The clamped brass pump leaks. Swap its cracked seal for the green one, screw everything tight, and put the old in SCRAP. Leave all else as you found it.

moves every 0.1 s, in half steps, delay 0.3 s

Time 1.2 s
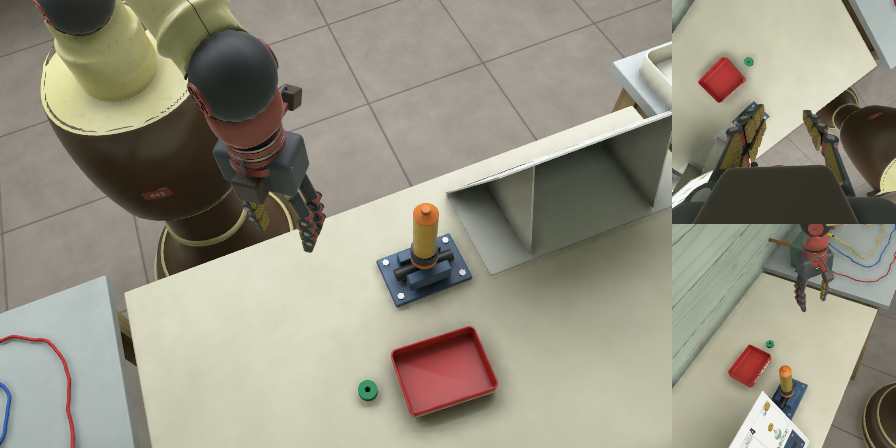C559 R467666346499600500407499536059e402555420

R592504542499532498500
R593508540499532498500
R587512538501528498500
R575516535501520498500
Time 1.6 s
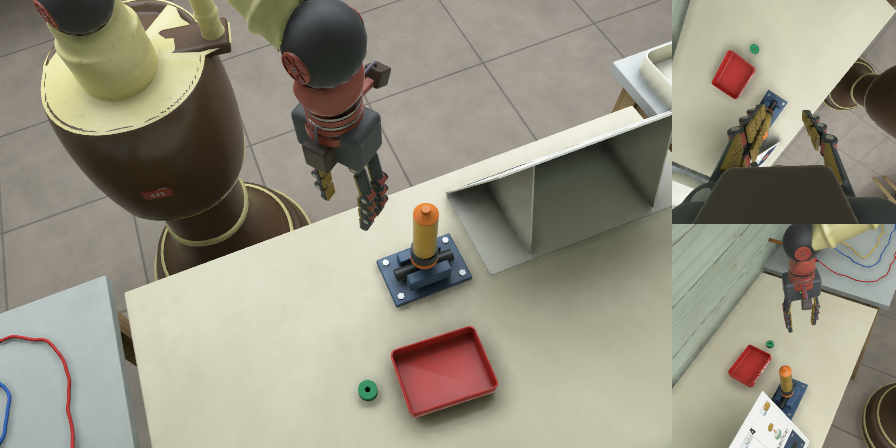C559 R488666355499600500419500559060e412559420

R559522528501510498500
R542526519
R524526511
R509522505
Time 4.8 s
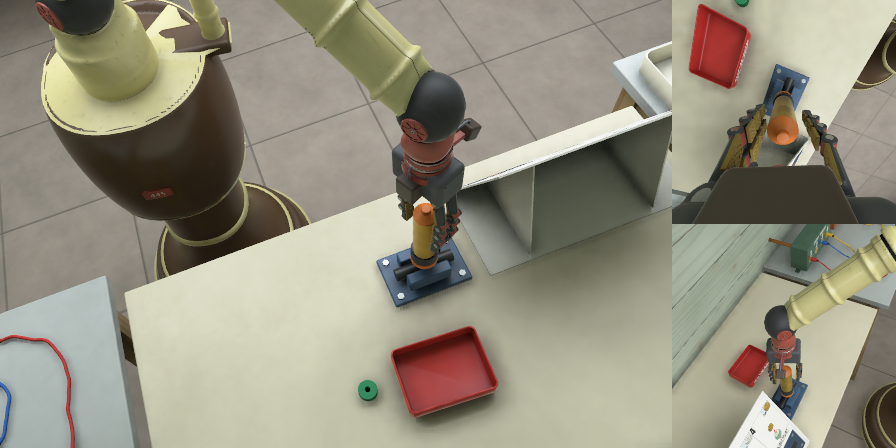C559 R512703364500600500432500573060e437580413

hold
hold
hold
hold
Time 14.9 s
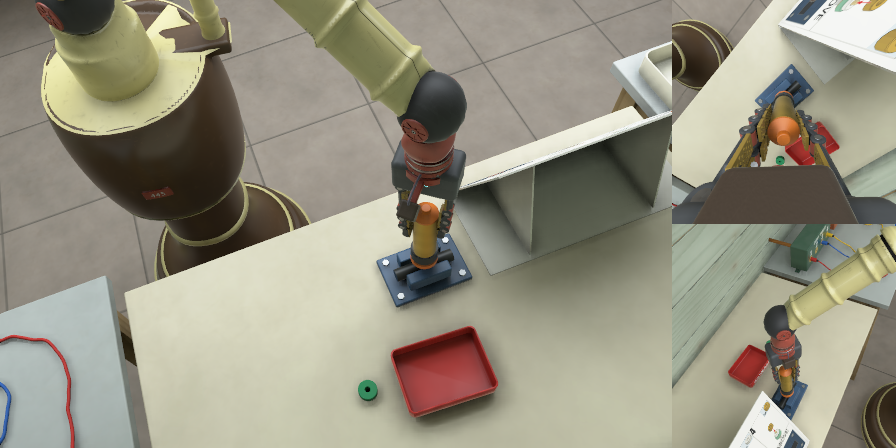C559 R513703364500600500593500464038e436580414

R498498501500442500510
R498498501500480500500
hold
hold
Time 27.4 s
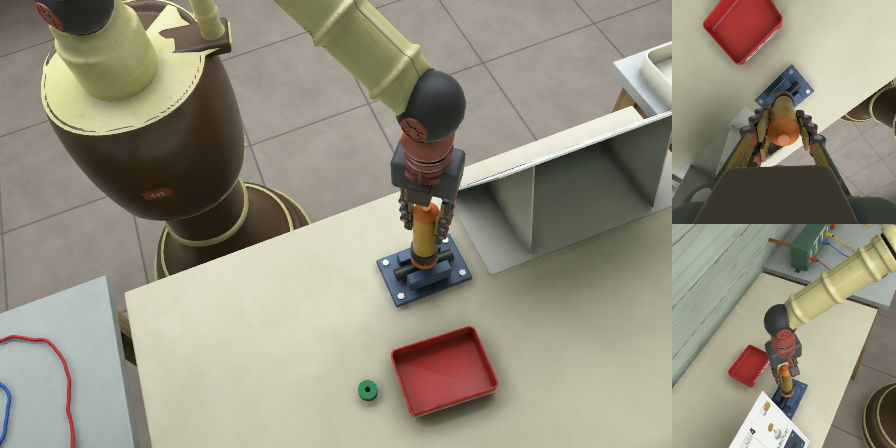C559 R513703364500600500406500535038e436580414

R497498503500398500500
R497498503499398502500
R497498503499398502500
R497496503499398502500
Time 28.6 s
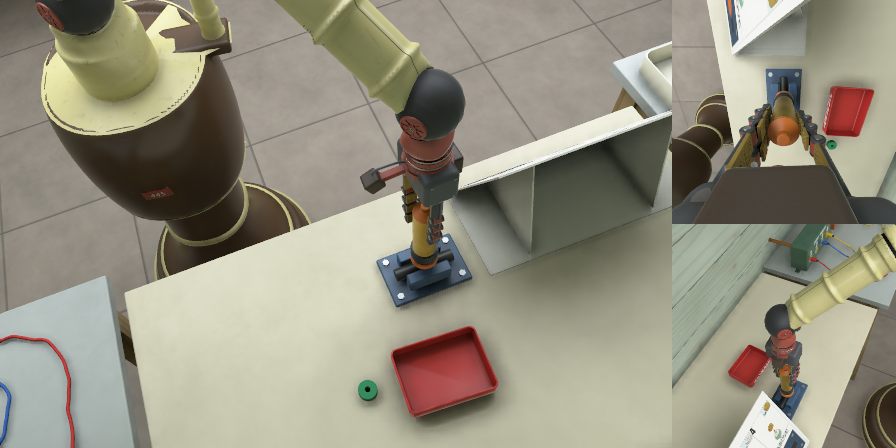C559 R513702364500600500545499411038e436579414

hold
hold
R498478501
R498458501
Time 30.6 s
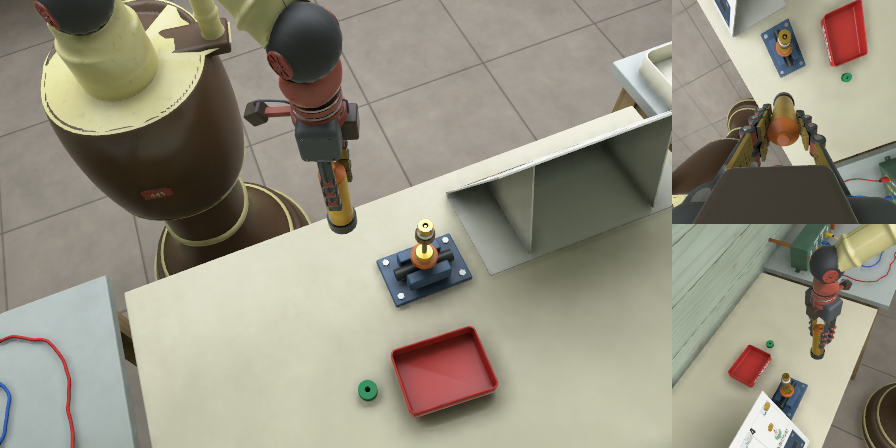C559 R477679368501600499491500400038e408557426

R456586508499534502500
R467590505500534500500
R478586504500532500500
R487576502498526499500
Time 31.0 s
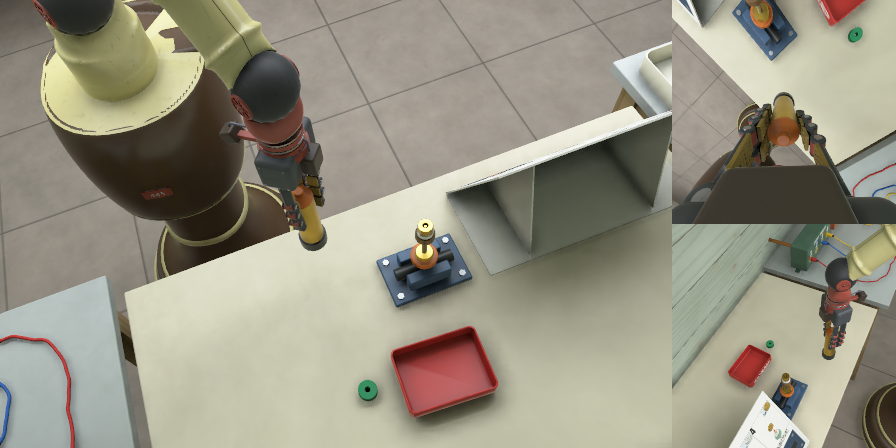C559 R465694369500600500468500405038e405559424

R493560502498518499500
R495544503500510500500
R498526501
R498514501
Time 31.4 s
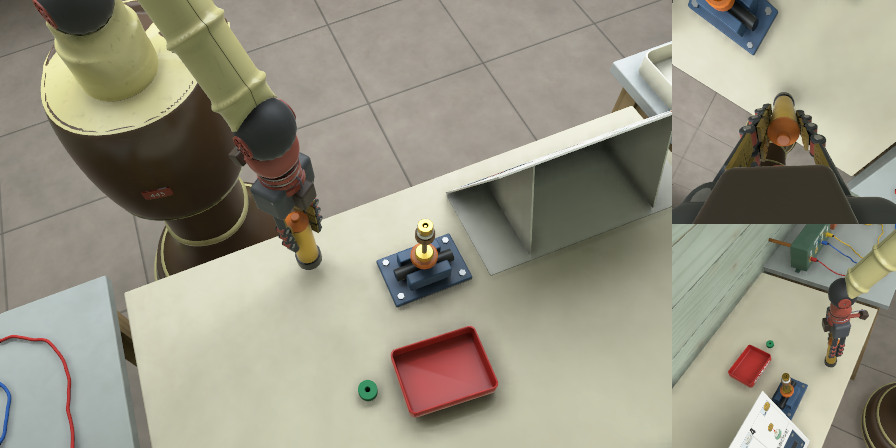C559 R460716369500600500446500416038e410565418

R499504502
hold
hold
R498496501
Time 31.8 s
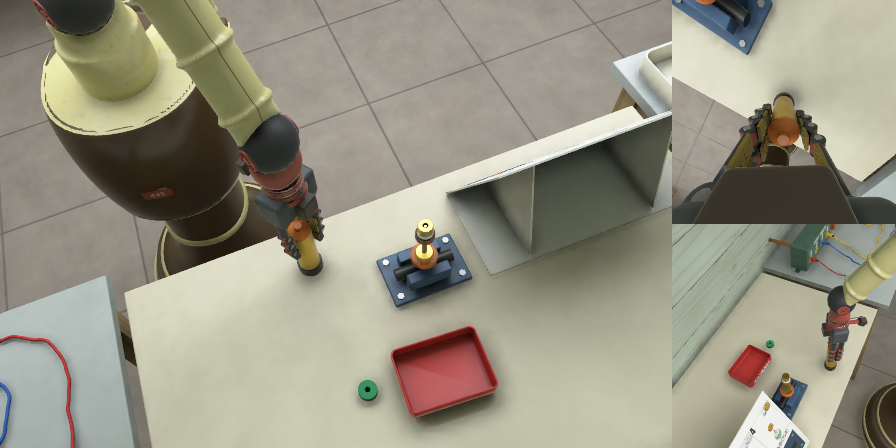C559 R460721369500600500443500418038e413569415

hold
hold
hold
R498498501500500500516
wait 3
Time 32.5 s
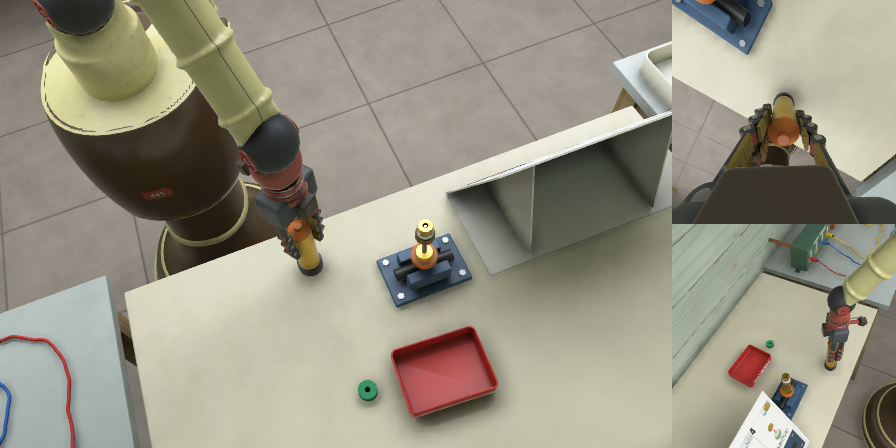C559 R460721369500600500443500418038e413569415

hold
R499500502
hold
hold
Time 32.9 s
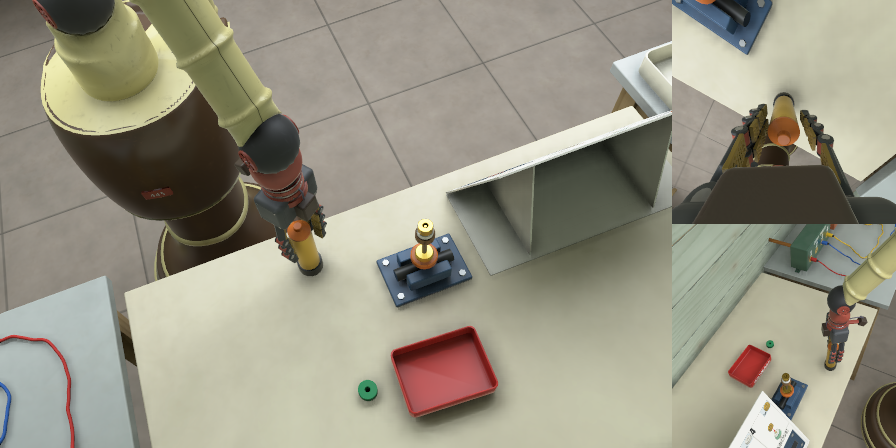C559 R460721369500600500443500418055e413569415

hold
R498484501500500500488
R498466501498502499500
R498440501498512499500
R497422503500520500500
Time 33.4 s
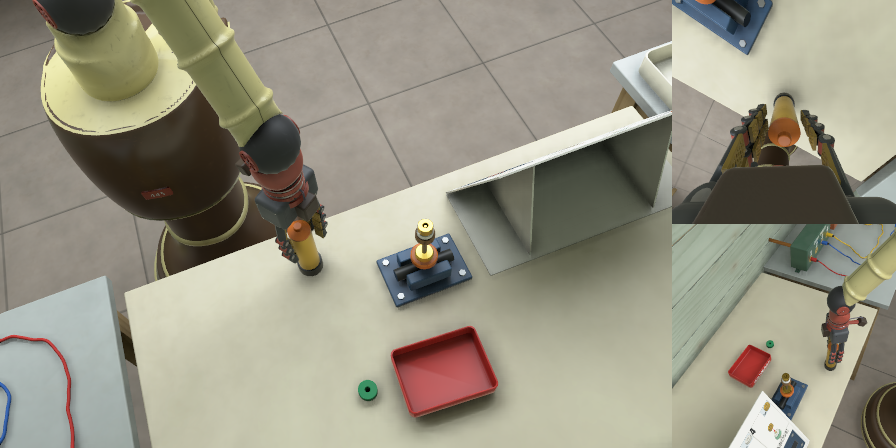C559 R460721369500600500443500418055e413569415

R501414502502524501500
R508418500502526501500
R532428497500526500500
R558442494500526500500
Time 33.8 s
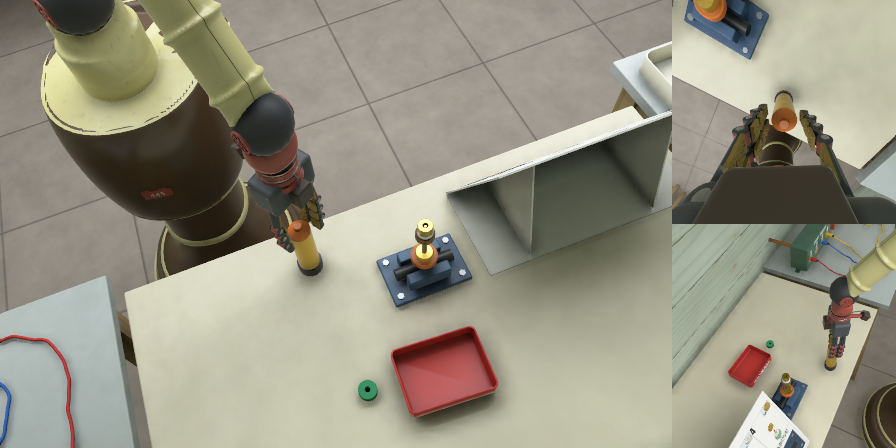C559 R460709369500600499437500423048e408563420

R579458492502528501500
R590470493502530501500
R594480492500528500500
R595490490499528498500
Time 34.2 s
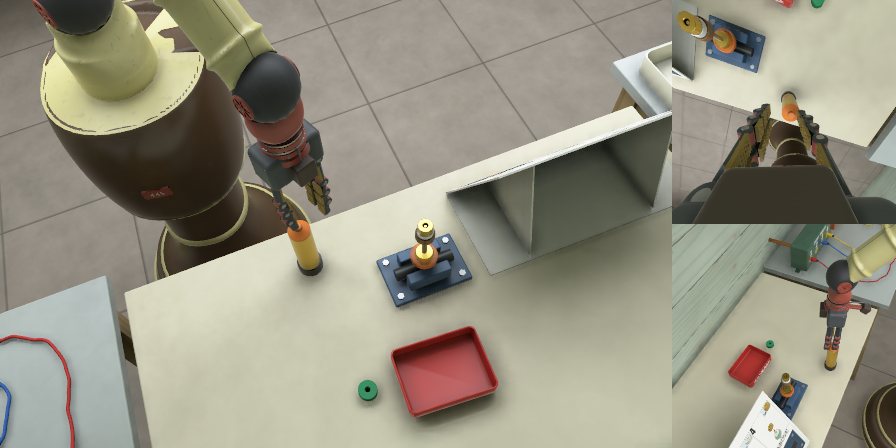C559 R467694369500600499423500436043e406559424

R595498490501530498500
R592506492501530498500
R588518490499528498500
R579526492499526498500
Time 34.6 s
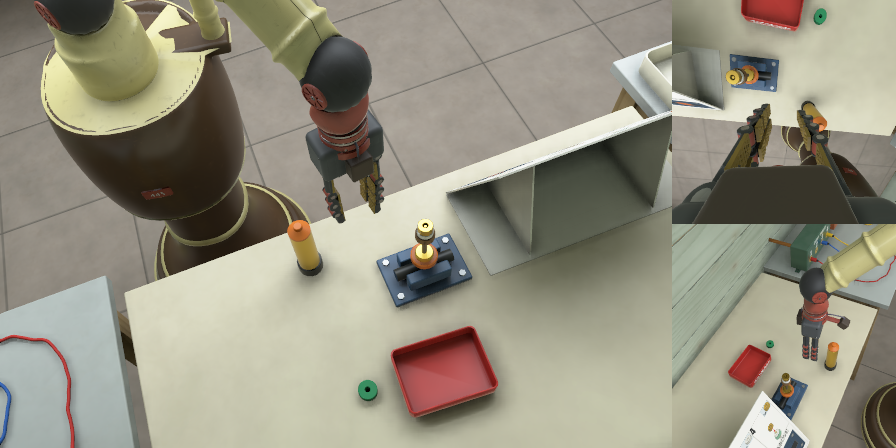C559 R488690366499600500411499455043e418564421

R556536495499520498500
R532542497499514498500
R513536500
R502524501499502498474
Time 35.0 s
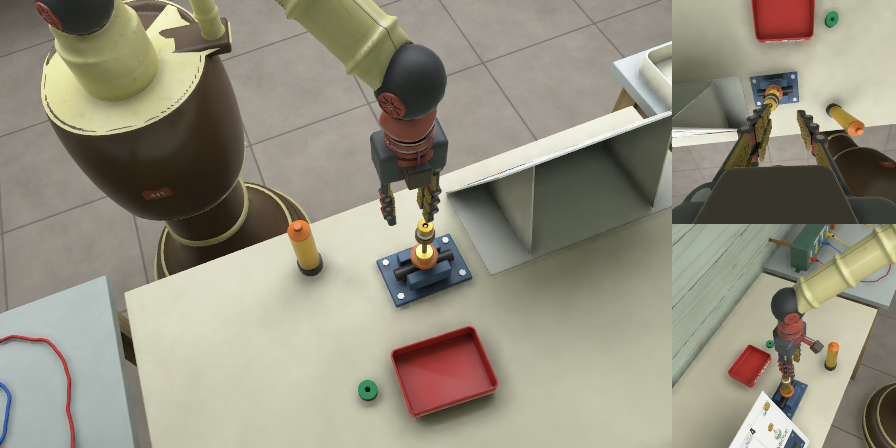C559 R508693364499600500403499476043e431574416

R498510501
R496504501
R498500501501500498500
hold
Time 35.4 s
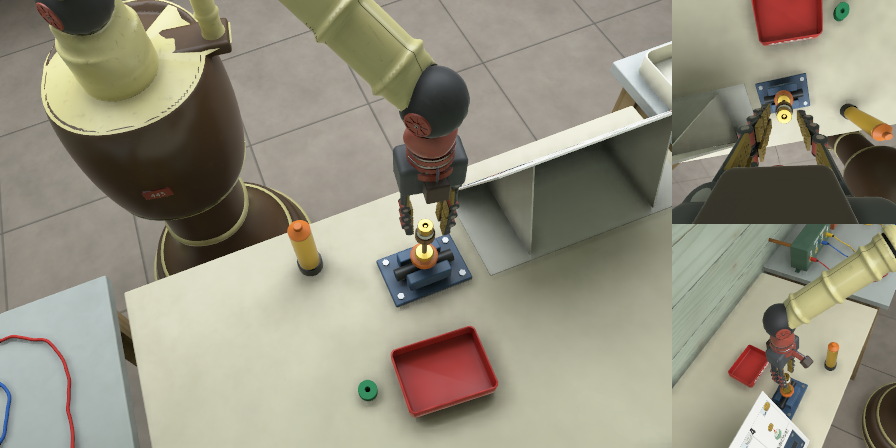C559 R513701364499600500402499482043e436580414

hold
hold
hold
hold
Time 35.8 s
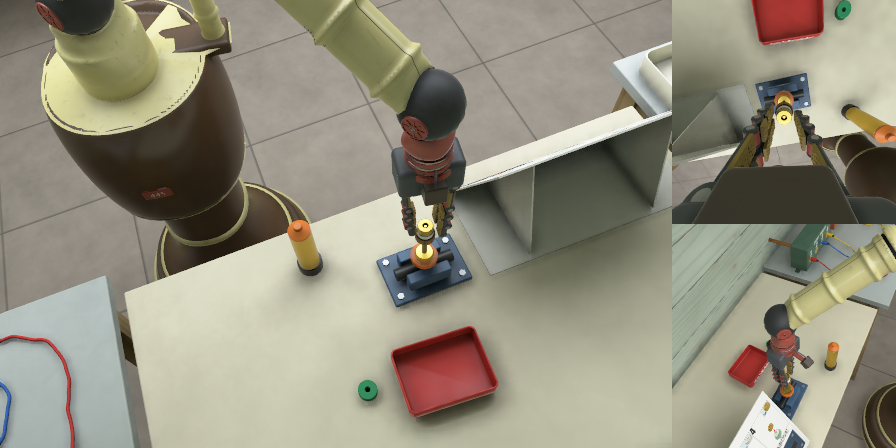C559 R513702364500600500402500482028e436580414

R498498501500484500500
R498498501500466500490
R498498501500448500500
R498498501500432500500
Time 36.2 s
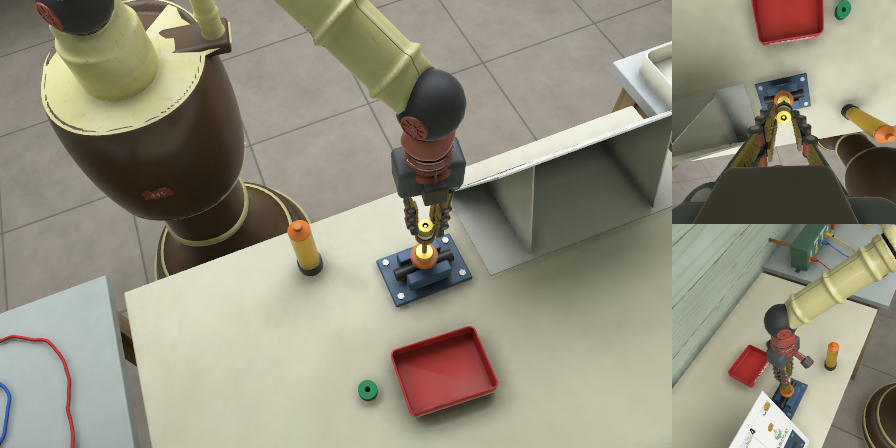C559 R513702364500600500402500482024e436580414

R498498501500412500500
R498498501500398500500
R498498501500392500500
R497498503500392500500
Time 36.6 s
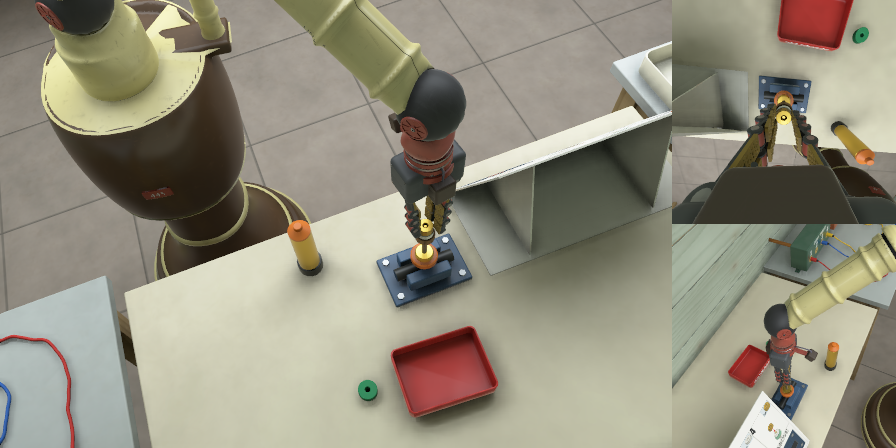C559 R513702364500600500411500454023e436580414

R497498503500392500500
R497498503500392500500
R497498503500392500500
R497498503500390500500
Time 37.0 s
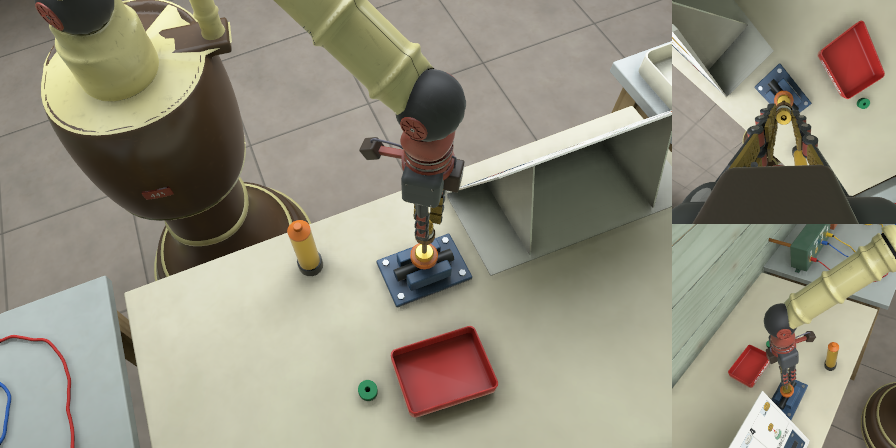C559 R513702364500600500478500402023e436580414

R497498503500390500500
R497498503498392499500
R497498503498392499500
R497498503499392502500
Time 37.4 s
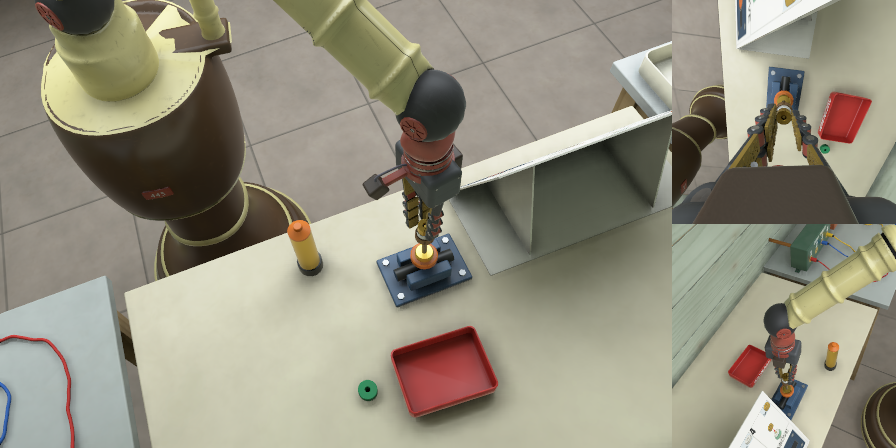C559 R513702364500600500557500418023e436580414

R497498503499390502500
R497498503500390500500
R497498503500392500500
R497498503500400500514
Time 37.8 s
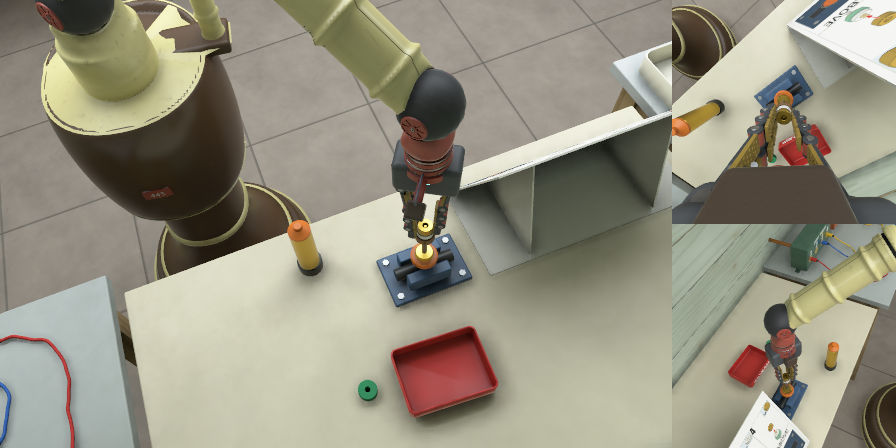C559 R513702364500600500599500486023e436580414

R497498503500438500510
R497498503500478500500
hold
hold
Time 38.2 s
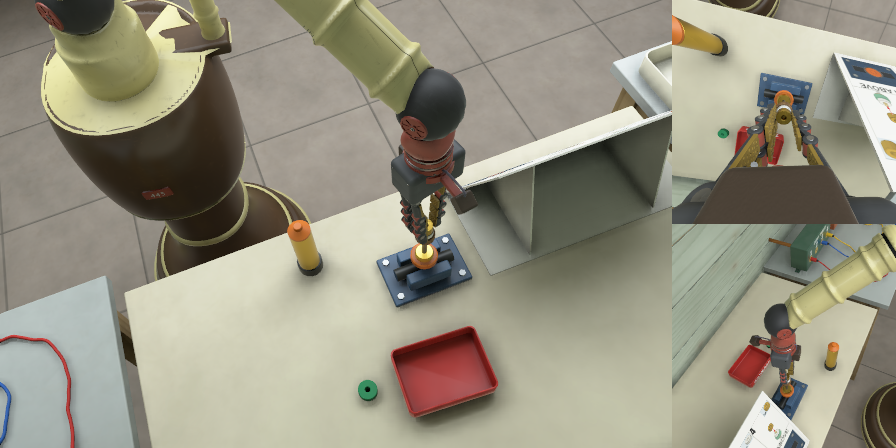C559 R513702364500600500584500555023e436580414

hold
hold
hold
R498498501500546500500
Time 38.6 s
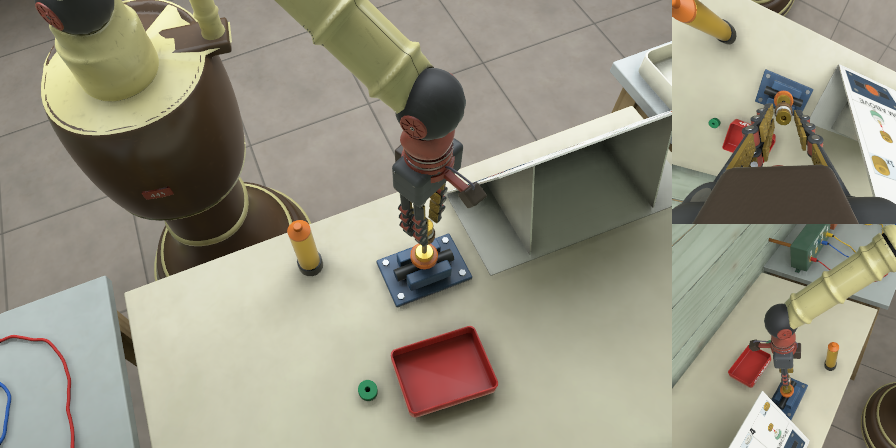C559 R513702364500600500572500569033e436580414

R498498501500592500500
R498498501500608500500
R498498501500610500500
R498498501500610500500
R498496501498608499500
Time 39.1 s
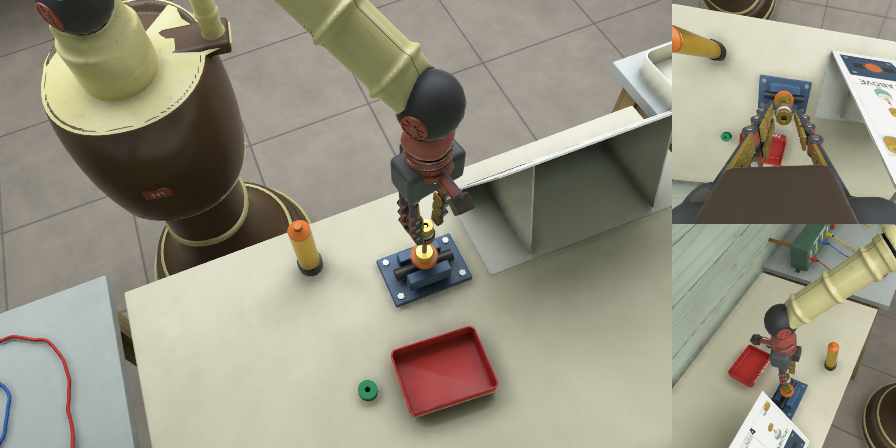C559 R513702364500600500591500541033e436580414

R498496501498608499500
R498498501500610500500
R498500501501610498500
R498498501501610498500
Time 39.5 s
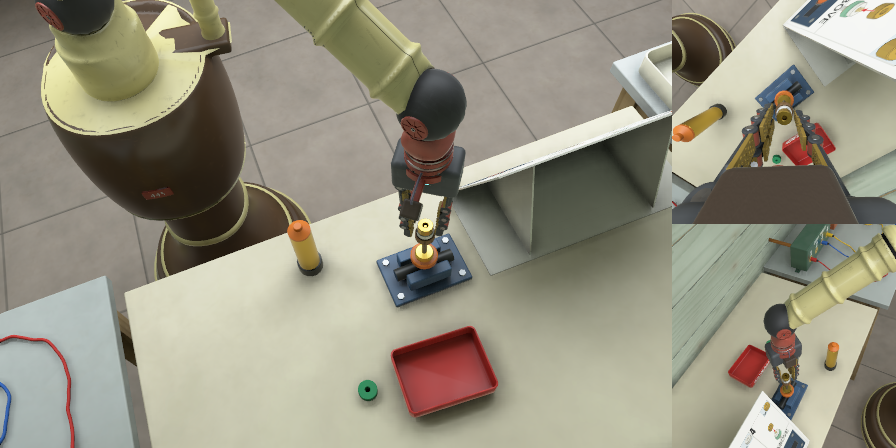C559 R513702364500600500595500470033e436580414

R498496501500610500500
R498498501500608500500
R498500501500608500500
R498498501500610500500
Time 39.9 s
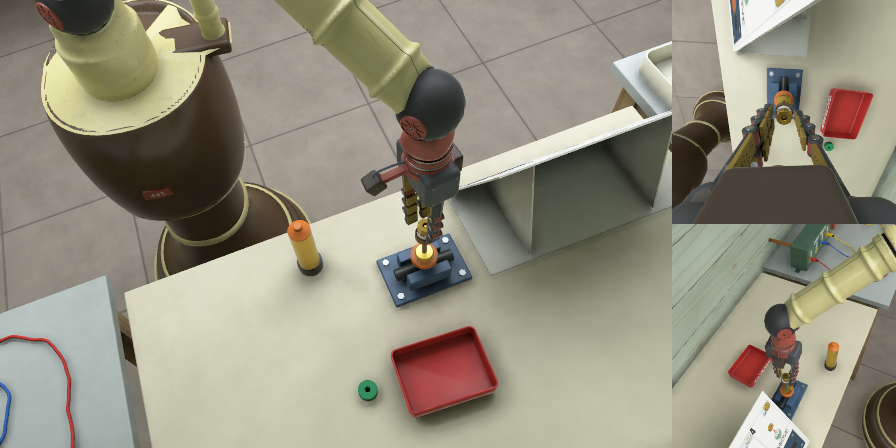C559 R513702364500600500532500405033e436580414

R498498501501610498500
R497498503501610498500
R497498503500610500500
R498498501500608500500
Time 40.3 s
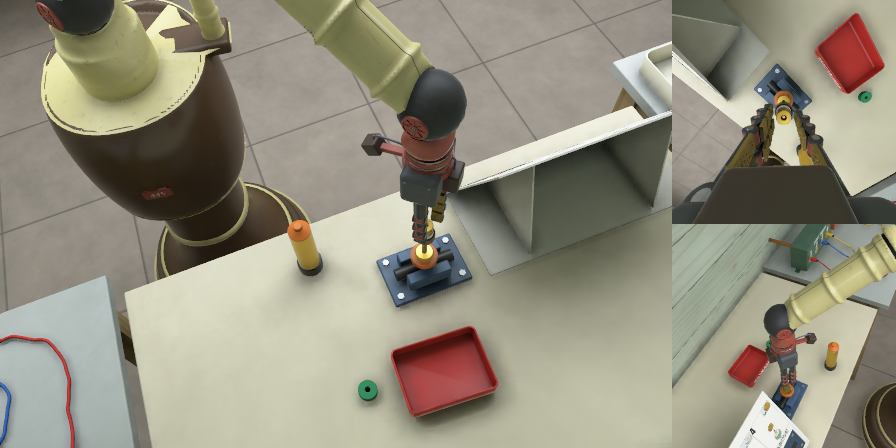C559 R513702364500600500461500408033e436580414

R498498501500608500500
R498496501500610500500
R499496502501610498500
R499498502499610498500
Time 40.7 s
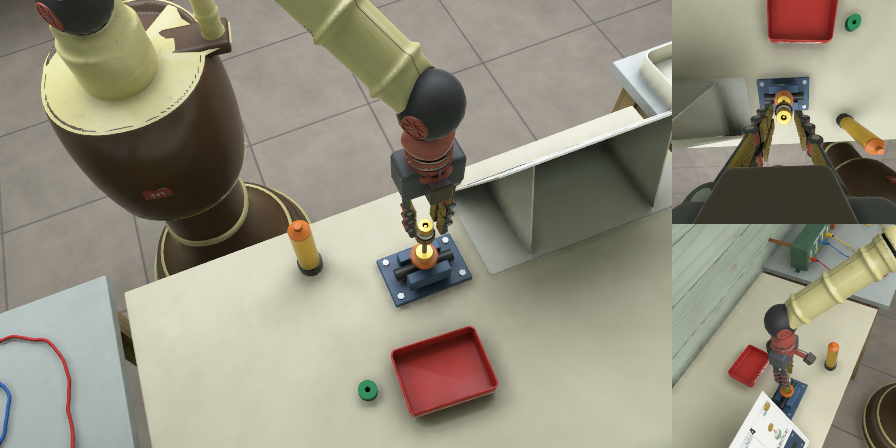C559 R513702364500600500403500477033e436580414

R498498501500608500500
R497498503500608500500
R498498501500610500500
R498498501500610500486
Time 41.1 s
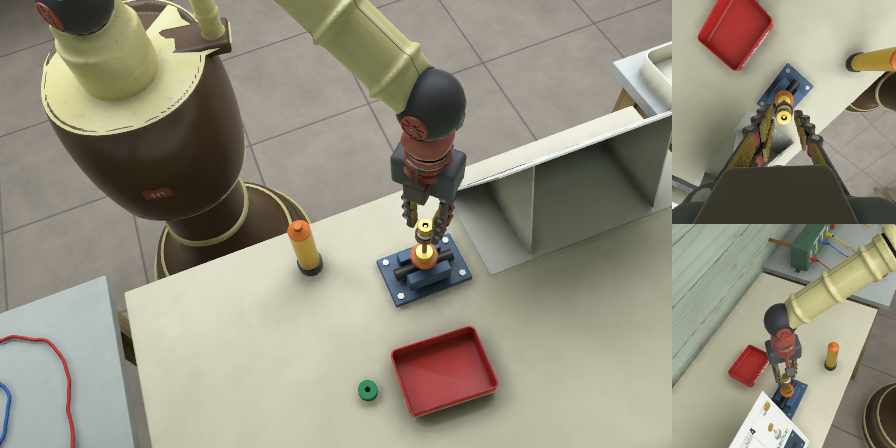C559 R513702364500600500418500557033e436580414

R498498501499610498500
R498498501499602498500
R497498503500562500500
R498498501500522500500
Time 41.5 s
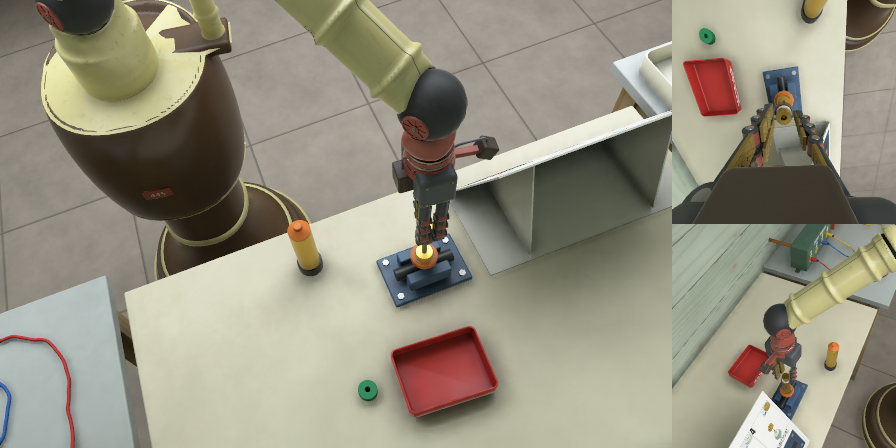C559 R513702364500600500476500597033e436580414

hold
hold
R498498501500498500493
R498498501500498500504
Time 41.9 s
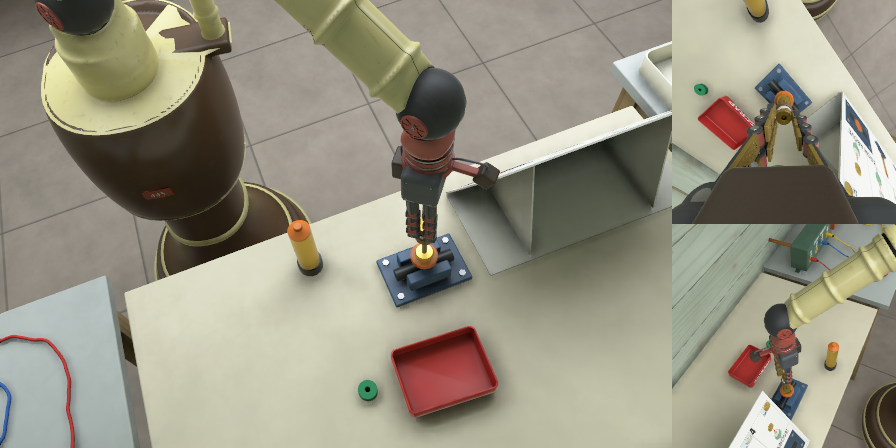C559 R513702364500600500535500594024e436580414

hold
hold
R498498501500454500500
R498498501500408500500
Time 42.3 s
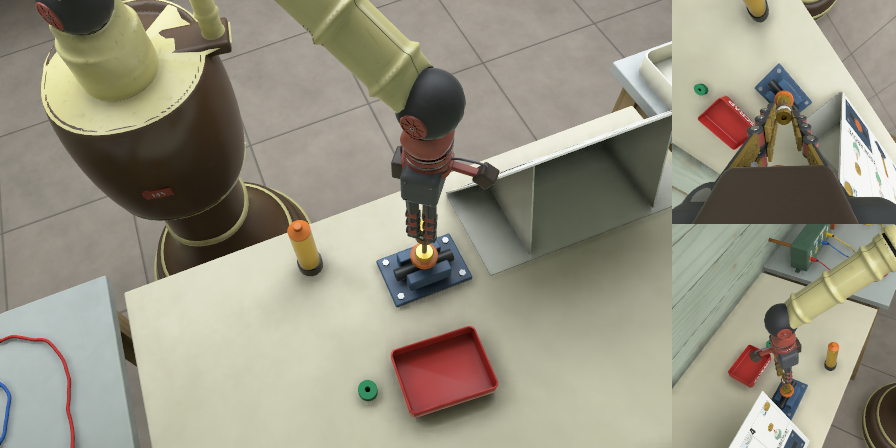C559 R513702364500600500534500594024e436580414

R498498501500392500500
R498498501499392502500
R498498501499390502500
R498498501500390500500
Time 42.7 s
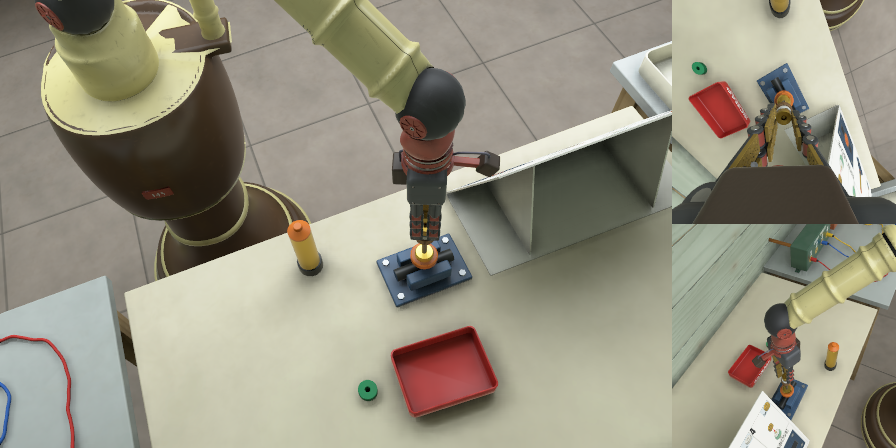C559 R513702364500600500501500600023e436580414

R498498501500390500500
R498498501500390500500
R498498501500390500500
R498498501500392500500
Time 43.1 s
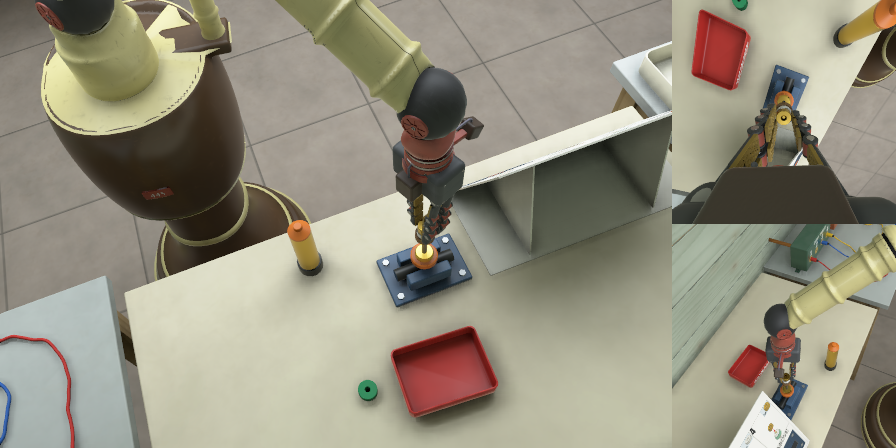C559 R513702364500600500427500568023e436580414

R497498503500392500500
R497498503500390500500
R497498503499390502500
R497498503499390502500
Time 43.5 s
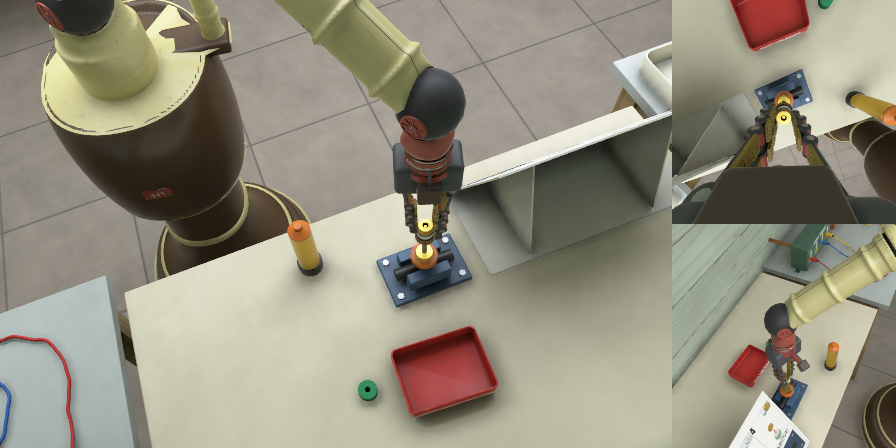C559 R513702364500600500400500492023e436580414

R497498503499390502500
R497498503500390500500
R497498503500390500500
R497498503499392502500
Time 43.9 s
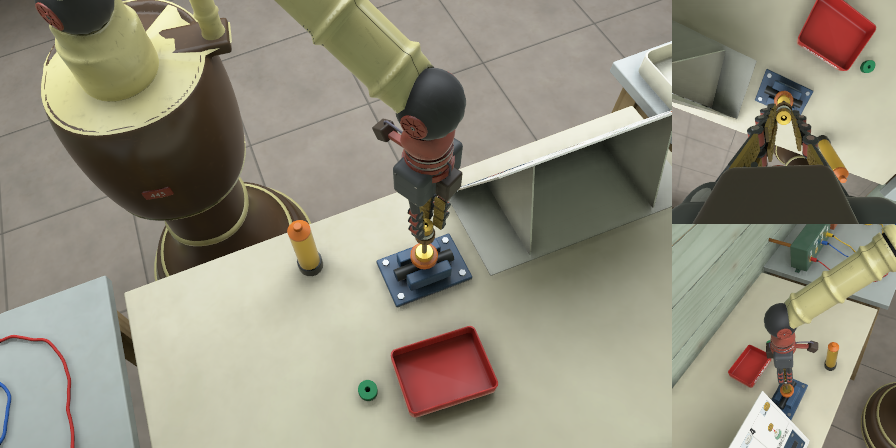C559 R513702364500600500439500421023e436580414

R497498503499392502500
R497498503499390502500
R497498503500390500500
R497498503500390500500
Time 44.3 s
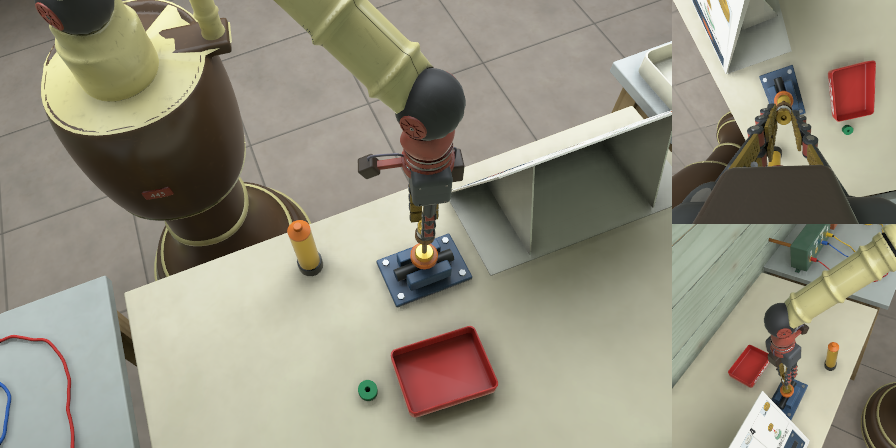C559 R513702364500600500518500402023e436580414

R496498501500390500500
R496498501500390500500
R498498501499390502500
R498498501499392502500
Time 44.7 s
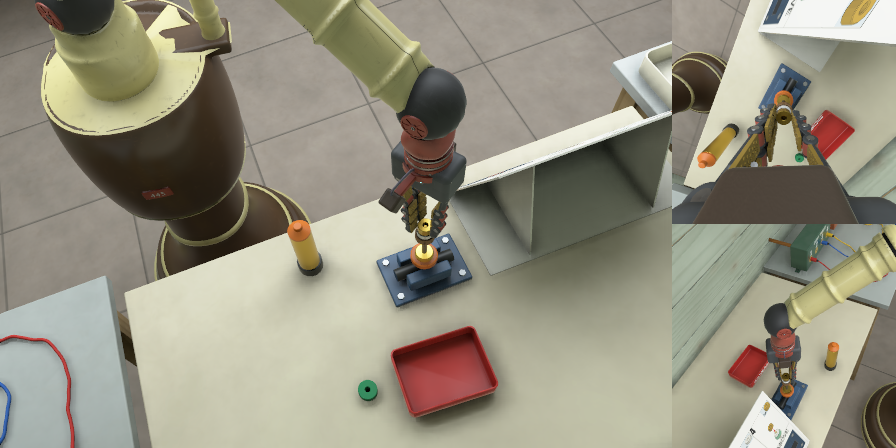C559 R513702364500600500585500447023e436580414

R498498501500392500500
R498498501500398500515
R498498501498436499509
R498498501498478499500
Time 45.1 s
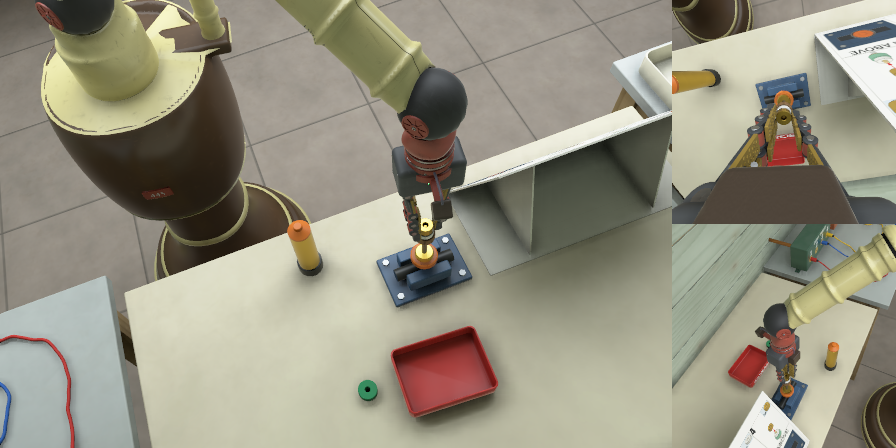C559 R513702364500600500596500527023e436580414

hold
R498498501500500500500
hold
hold
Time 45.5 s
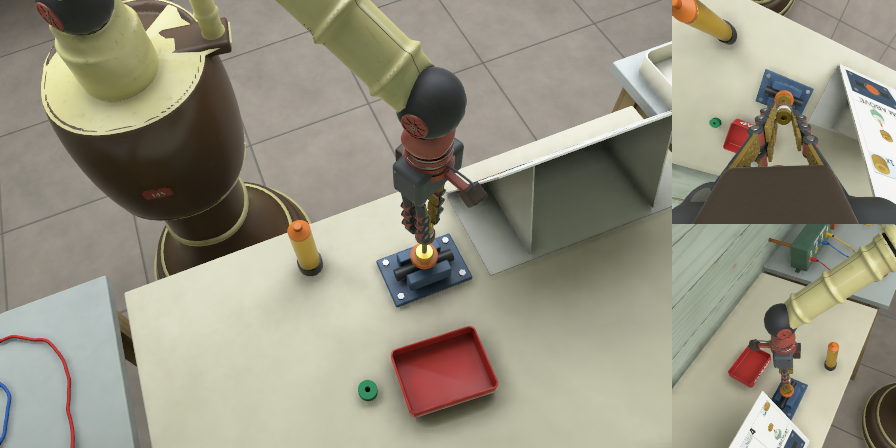C559 R513702364500600500572500569024e436580414

hold
R498498501500546500500
R498498501501592498500
R498498501501608498500
R498498501500610500500
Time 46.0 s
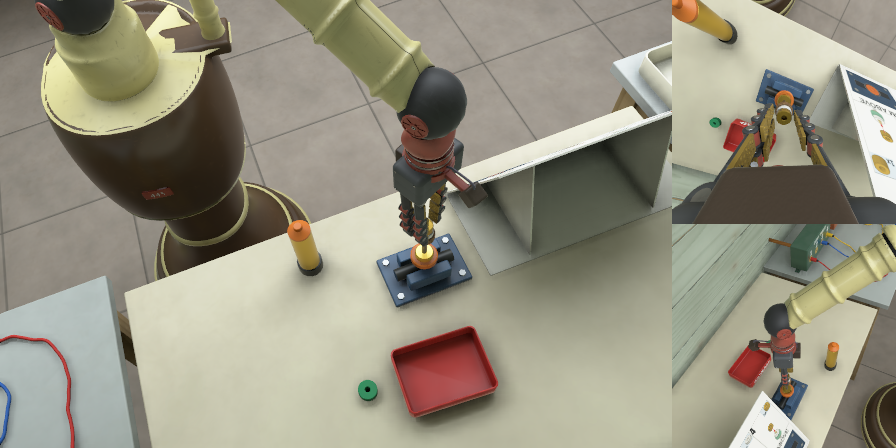C559 R513702364500600500572500569033e436580414

R498498501500610500500
R498498501500610500500
R497498503500610500500
R498498501500610500500
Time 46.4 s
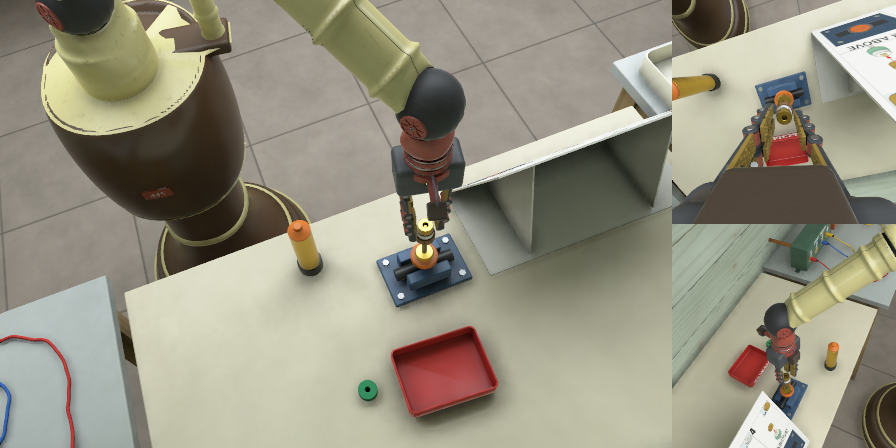C559 R513702364500600500600500501033e436580414

R498498501500608500500
R498498501498608499500
R498498501498610499500
R498498501501610498500
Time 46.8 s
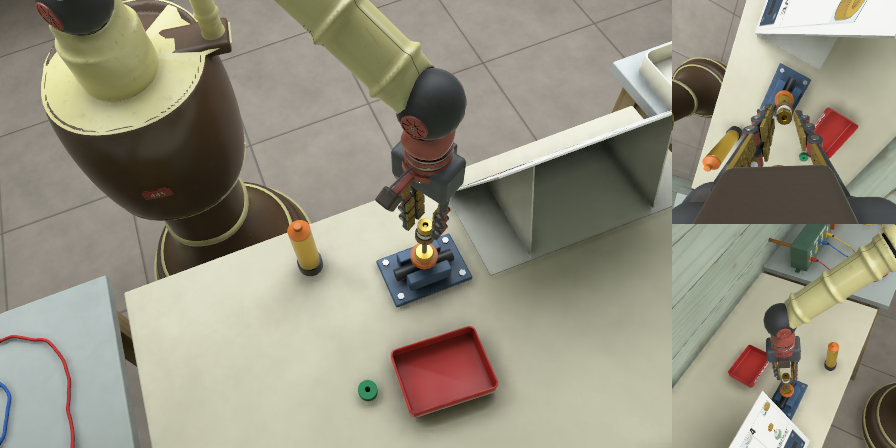C559 R513702364500600500568500426033e436580414

R498498501501610498500
R498498501500610500500
R499498504500608500500
R499498504500608500500
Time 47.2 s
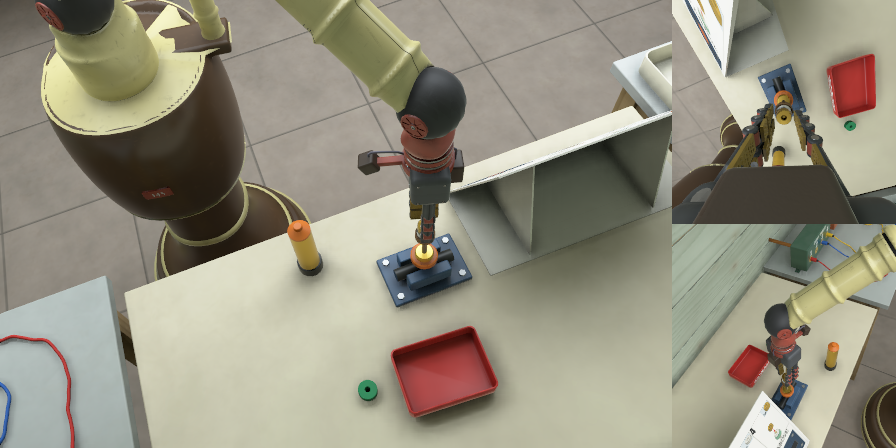C559 R513702364500600500502500400033e436580414

R498498501501610498500
R498498501501610498500
R498498501500610500500
R498498501500608500500
